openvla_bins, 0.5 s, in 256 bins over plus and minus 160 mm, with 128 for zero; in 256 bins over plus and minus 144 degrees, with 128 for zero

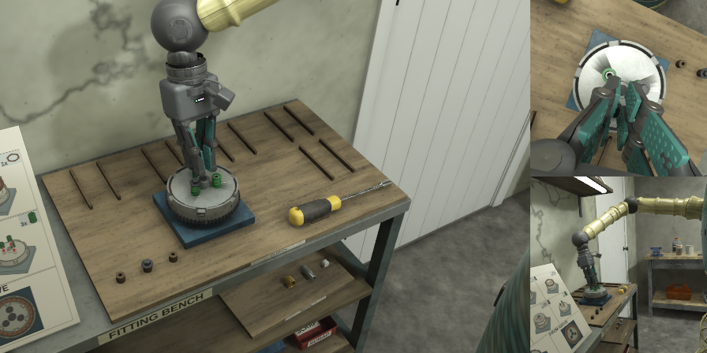R -110 -28 981, 7 86 50, -79 35 -50, 9. Base. Camera 747, 6 -76 -65

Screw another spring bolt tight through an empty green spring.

120 128 128 125 166 160 0 128 128 128
